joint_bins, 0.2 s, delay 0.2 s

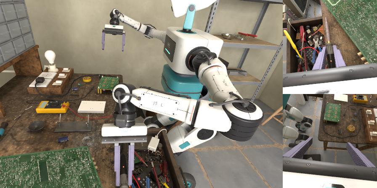R joints 77 69 -55 87 -60 98 -64, 453 -316 168, 2 61 -79, 100 -3 0, 126. L joints 60 83 -64 113 59 -103 119, 370 547 18, -2 50 -87, 100 4 0, 24. Torso joints 213. Base. Camera 384 824 486, -12 -85 -51, -99 9 9

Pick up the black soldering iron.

128 128 128 128 128 128 128 250 142 126 141 127 135 106 118 24 128 128 128 128
